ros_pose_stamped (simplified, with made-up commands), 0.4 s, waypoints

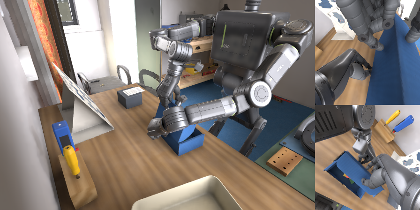R 479 33 171, -31 -4 -95, 95 8 -31, 19, tips 15 23 124, 15 70 126, 7 44 74, -10 40 66, -21 39 60. L 534 41 53, -42 -15 -90, -43 90 5, 0, tips 14 -38 124, 18 -49 125, 7 -43 68, -10 -41 61, -21 -40 55. Base. Camera 897 515 553, -50 -70 -51, -82 58 0
right_pose: {position: {x: 0.4785, y: 0.0326, z: 0.1712}, orientation: {x: -0.667, y: -0.728, z: 0.119, w: 0.103}}
right_gripper: {position: 0.0193}
right_thumb: {thumb_x: 0.0147, thumb_y: 0.0228, thumb_z: 0.1241}
right_index: {index_x: 0.0152, index_y: 0.0705, index_z: 0.1260}
right_middle: {middle_x: 0.0066, middle_y: 0.0436, middle_z: 0.0739}
right_ring: {ring_x: -0.0096, ring_y: 0.0398, ring_z: 0.0658}
right_little: {little_x: -0.0209, little_y: 0.0393, little_z: 0.0598}
left_pose: {position: {x: 0.5339, y: 0.0412, z: 0.0532}, orientation: {x: 0.220, y: -0.948, z: 0.025, w: 0.227}}
left_gripper: {position: 0.0000}
left_thumb: {thumb_x: 0.0143, thumb_y: -0.0378, thumb_z: 0.1237}
left_index: {index_x: 0.0185, index_y: -0.0487, index_z: 0.1249}
left_middle: {middle_x: 0.0065, middle_y: -0.0434, middle_z: 0.0683}
left_ring: {ring_x: -0.0098, ring_y: -0.0414, ring_z: 0.0609}
left_little: {little_x: -0.0214, little_y: -0.0397, little_z: 0.0553}
base: {forward: 0.0000, left: 0.0000, turn_left: 0.000}

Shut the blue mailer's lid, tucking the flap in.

right_pose: {position: {x: 0.4448, y: 0.0347, z: 0.1503}, orientation: {x: -0.674, y: -0.738, z: 0.007, w: 0.003}}
right_gripper: {position: 0.0154}
right_thumb: {thumb_x: 0.0156, thumb_y: 0.0263, thumb_z: 0.1251}
right_index: {index_x: 0.0148, index_y: 0.0703, index_z: 0.1260}
right_middle: {middle_x: 0.0066, middle_y: 0.0437, middle_z: 0.0736}
right_ring: {ring_x: -0.0097, ring_y: 0.0399, ring_z: 0.0657}
right_little: {little_x: -0.0214, little_y: 0.0394, little_z: 0.0586}
left_pose: {position: {x: 0.5340, y: 0.0410, z: 0.0533}, orientation: {x: 0.220, y: -0.949, z: 0.025, w: 0.227}}
left_gripper: {position: 0.0004}
left_thumb: {thumb_x: 0.0154, thumb_y: -0.0422, thumb_z: 0.1234}
left_index: {index_x: 0.0185, index_y: -0.0495, index_z: 0.1248}
left_middle: {middle_x: 0.0065, middle_y: -0.0434, middle_z: 0.0687}
left_ring: {ring_x: -0.0099, ring_y: -0.0406, ring_z: 0.0613}
left_little: {little_x: -0.0207, little_y: -0.0397, little_z: 0.0569}
